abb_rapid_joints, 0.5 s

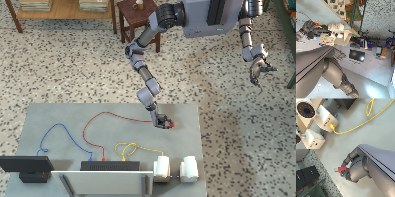R joints -20 27 121 46 -64 100, 394 -251 102, 29 89 -36, 37 -45 -81, 1, tips 14 35 124, 21 56 126, 5 45 63, -12 43 56, -28 40 51. L joints -49 17 134 -35 18 -86, 336 252 335, 86 10 50, -36 81 45, 96, tips 15 12 123, 26 -105 124, 5 -106 125, -16 -106 122, -40 -102 103. Torso joints 529. Base. Camera 1273 -540 1605, -58 11 -81, 17 98 1
T_ROB_R: MoveAbsJ [-19.9,27.3,121.4,46.1,-64.4,100.0], vmax, fine, tool0;
T_ROB_R: g_MoveTo 0.8;
T_ROB_R: Set_thumb [14.1,34.5,124.0];
T_ROB_R: Set_index [21.2,56.0,125.5];
T_ROB_R: Set_middle [5.0,44.6,62.8];
T_ROB_R: Set_ring [-11.8,42.8,55.5];
T_ROB_R: Set_little [-27.7,39.7,50.9];
T_ROB_L: MoveAbsJ [-48.5,16.7,134.5,-34.8,17.6,-85.8], vmax, fine, tool0;
T_ROB_L: g_MoveTo 96.0;
T_ROB_L: Set_thumb [15.1,12.0,123.1];
T_ROB_L: Set_index [25.9,-105.4,124.4];
T_ROB_L: Set_middle [5.0,-106.2,125.3];
T_ROB_L: Set_ring [-16.1,-106.3,121.7];
T_ROB_L: Set_little [-39.7,-102.1,103.2];
Set_torso [528.9];
Set_base [0.0,0.0,0.0];

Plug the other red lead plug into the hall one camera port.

T_ROB_R: MoveAbsJ [-7.2,20.3,111.5,52.3,-73.9,122.8], vmax, fine, tool0;
T_ROB_R: g_MoveTo 0.5;
T_ROB_R: Set_thumb [20.1,59.1,114.2];
T_ROB_R: Set_index [19.2,31.1,112.6];
T_ROB_R: Set_middle [5.0,44.6,62.7];
T_ROB_R: Set_ring [-11.6,42.0,56.1];
T_ROB_R: Set_little [-27.5,39.8,50.8];
T_ROB_L: MoveAbsJ [-48.6,16.8,134.5,-34.6,17.6,-85.9], vmax, fine, tool0;
T_ROB_L: Set_thumb [15.0,12.0,123.1];
